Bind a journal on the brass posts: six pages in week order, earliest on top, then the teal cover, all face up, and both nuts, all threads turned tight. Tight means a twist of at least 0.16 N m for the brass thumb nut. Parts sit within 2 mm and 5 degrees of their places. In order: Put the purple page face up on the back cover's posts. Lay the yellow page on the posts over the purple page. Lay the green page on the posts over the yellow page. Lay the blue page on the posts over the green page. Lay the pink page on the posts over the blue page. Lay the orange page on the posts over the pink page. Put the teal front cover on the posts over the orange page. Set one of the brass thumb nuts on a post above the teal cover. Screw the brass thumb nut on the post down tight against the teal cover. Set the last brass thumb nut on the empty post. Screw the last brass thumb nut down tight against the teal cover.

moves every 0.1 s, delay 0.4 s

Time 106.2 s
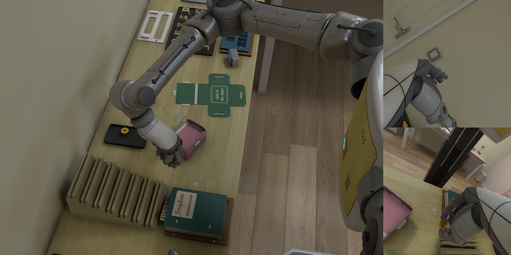C549 R486771456499600500585501447015t516536634i526568635m506565634r489547560e525690513 L483701339433488573573502568104t509510633i525388635m506387635r489387631e567677251

R527500461500447500500t500518494e481484444
R527500461501447500500t500518494m500494497e483474439
R527501463501447500500t501518494e488479441
R525501466500448499500t500518494
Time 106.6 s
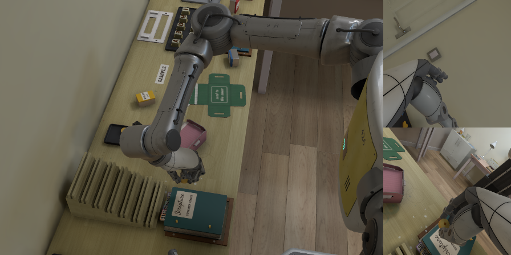C549 R499770437500600500595500532015t516536634i526568635m506566634r489547560e516690495 L483701339433488573573502568104t509510633i525388635m506387635r489387631e567677251

R522502471500453499500t501519494
R517502477499460500500t501520493m500493497
R512501484499472500500t501520493i498487496
R509500490500483500500t501520493
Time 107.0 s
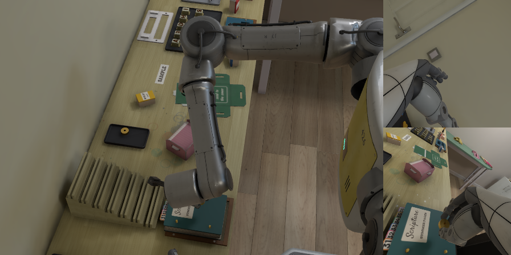C549 R509770420499600501544500590015t516535634i526568635m507566634r489547560e509681471 L483701339433488573573502568104t509510633i525388635m506387635r489387631e567678251

R505499495500492500500t501520493
Rt500513496i499491497m499496499
Rt500513496
Rt500513496
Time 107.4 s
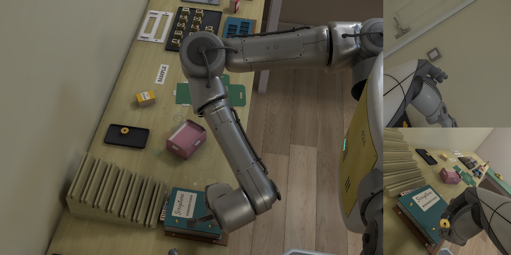C549 R517771409500600501486499599015t516536634i526568635m507566634r489547560e509680458 L483701339433488573573502568104t509510633i525388635m506387635r489387631e566678251

R500501501t500513496
R497506503499500501500t500513496
R495512505t500512496
R495516506t500512496
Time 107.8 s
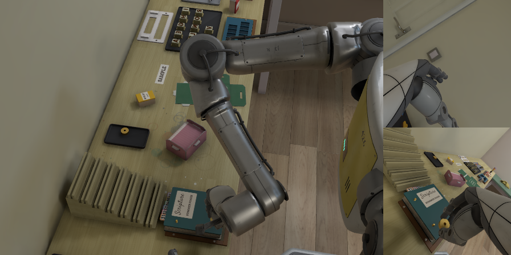C549 R518771408500600501479499598016t516535634i526568635m506566634r489547560e509680456 L483701339433488573573502568104t509510633i525388635m506387635r489387631e566678251

R497516504t500513496
R499512503t500514496i498491497
R500506501t500516495i498490497m500495498
R501503501t500516495
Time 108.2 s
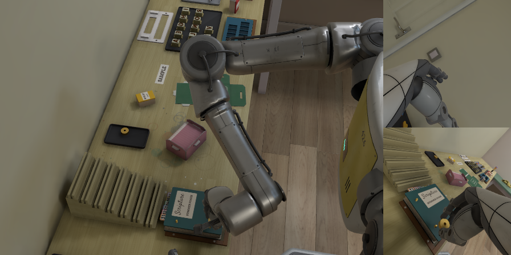C549 R516774409500600500479500598016t516535634i526568635m506566634r489547560e509682457 L483701339433488573573502568104t509510633i525388635m506387635r489387631e566678251

R502502501t500516495
R502502501t500516495
R501502501t500515496
R501502500t500515496
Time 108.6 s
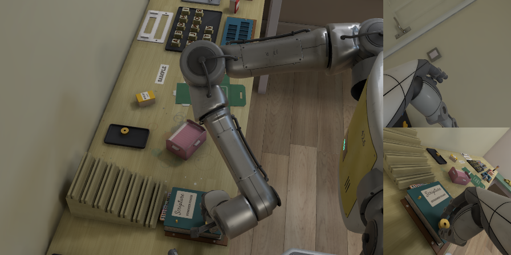C549 R515779410500600500479500598016t516535634i526568635m506566634r489547560e509685457 L483701339433488573573502568104t509510633i525388635m506387635r489387631e566678251

R501501500500502500500t500515495
R501501500500511500500t500516495
R501501500500523500500t500517495
R500501500500537500500t500518494i498489496m500494497
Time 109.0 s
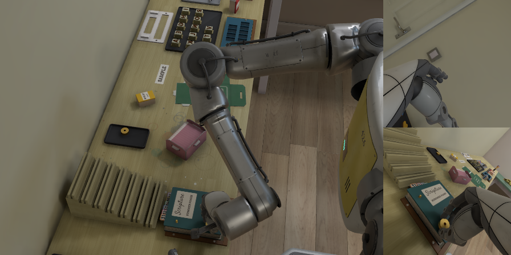C549 R515781410500600500479500598016t516535634i526568635m506566634r489547560e509686457 L483701339433488573573502568104t509510633i525388635m506387635r489387631e566678251

R500501500499548500500t500518494i498488496
R499501501499554500500t500518494
R499501501500555500500t500519493e503512519
R499500501500555500500t500521493i497488496m500493498
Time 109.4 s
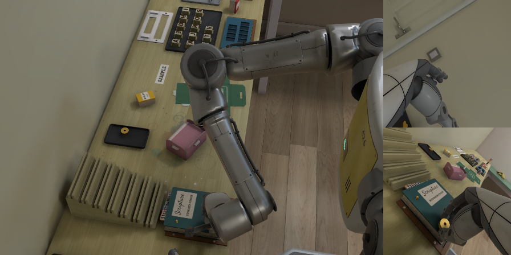C549 R515781410500600500490500599015t516535634i526568635m506566634r489547560e509688457 L483701339433488573573502568104t509510633i525388635m506387635r489387631e566678251

R500500502499555500500t500521493
R500501502499555499500t501522492i497487496m500493497e507510539
R500501502499555499500t500521493
R500500503499555500500t500520493i498488496m500494497
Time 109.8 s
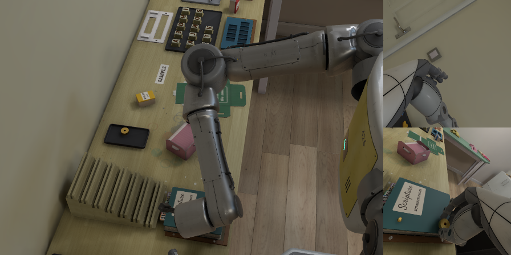C549 R515781410499600500564500577015t516535634i526567635m506565634r489547560e510693464 L483701339433488573573502568104t509510633i525388635m506387635r489387631e566678251

R501500503499555500500t500520493e515505550
R501501503499555500500t500519493m500494498
R501501503499555500500t500520493
R501500503499555500500t500520493m500493498e521499546
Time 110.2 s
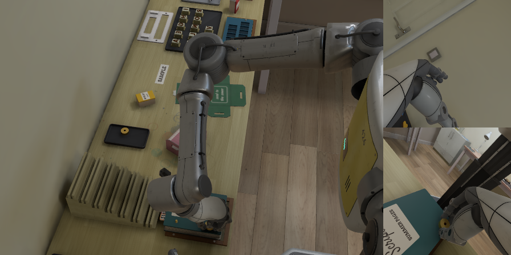C549 R514781410500600501600500508015t516535634i525568635m507565634r489547560e513697479 L483701339433488573574502568104t509510633i525388635m506387635r489387631e566678251

R502501503499555500500t500521493i498487496m500492497e525505544
R503501503499553500500t500521493e536531542
R503500502498553500500t500521493
R504500502498553501500t500520493m499493497e556571525
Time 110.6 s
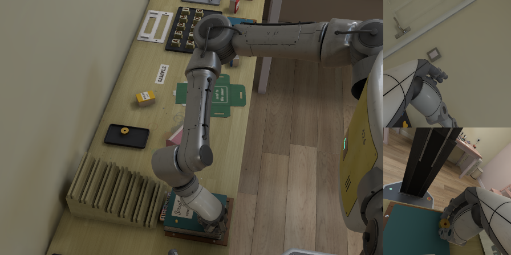C549 R514781410499600501576501434015t516535634i525568635m507566634r489547560e520698500 L483701339433488573574502568104t509510633i525388635m506387635r489387631e567677251

R504500502499554501500t500520493
R503500501499555501500t500519494i498488496
R503500501500556501500t500518494i498487496m500493497
R502500501500556501500t500518494
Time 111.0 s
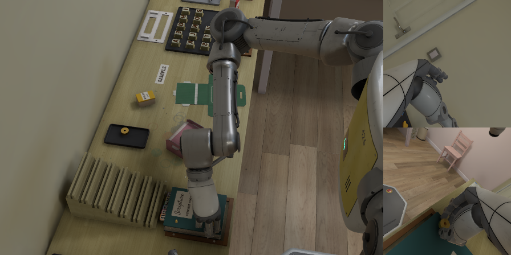C549 R514781411501600501508501400015t516536634i526568635m507566634r489547560e533708516 L483701339433488573574502568104t509510633i525388635m506387635r489387631e567677251

R502500500500555501500t499517494
R502500500501555501500t499517494i498488496e526548441
R502500500501553501500t499517495m500494498
R502500500501544501500t499517494
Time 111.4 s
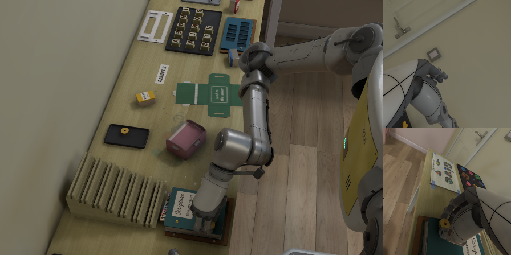C549 R515781411501600500435501424015t516536634i526568635m506566634r489547560e555739515 L483701339433488573574502568104t509510633i525388635m506387635r489387631e567677251

R502500500501533501500t499518494e508517455
R501500500501519500500t499517495i498489497m500495498
R501500500501507500500t499517495
R501499501t499517495
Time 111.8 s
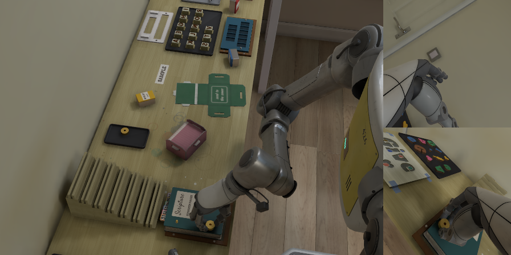C549 R515781411500600499400500493015t516535634i526567635m507565634r489547560e568760492 L483701339433488573573502568104t509510633i525388635m506387635r489387631e566678251

Rt499516495i498490497
Rt499512496i498492497m500497498
Rt500505499i499497499m500499500
R501498501500499500500t500499500i500501500m500501500
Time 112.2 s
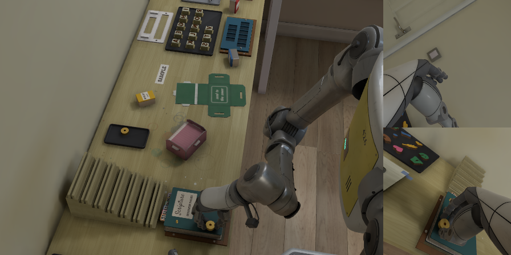C549 R515781410500600499403500524015t516535634i526567635m507565634r489547560e571765480 L483701339433488573573502568104t509510633i525388635m506387635r489387631e566678251

R501497501500491500500
R500496500500479500500i500501500m500501500
R500495501500465500500t500499500e485480544
R500495501500454500500t500498500i500502500m500503500e479468558
R501495502499448500500t499495500i500504500m500505500r500499503e477459562
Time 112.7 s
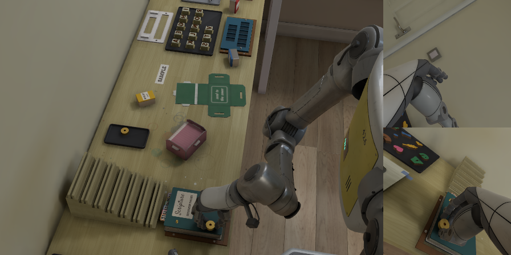C549 R515781410500600500402500522018t516533635i526569636m507567635r489547560e570765480 L483701339433488573573502568104t509510633i525388635m506387635r489387631e566678251

R501495501499446500500i500503500r500497506e474452557
R501496501499446500500t500498500r500497508e469445549
R501497501499447499500r500498507e463437539
R500498502498447499500i499500500m500500501r500499505
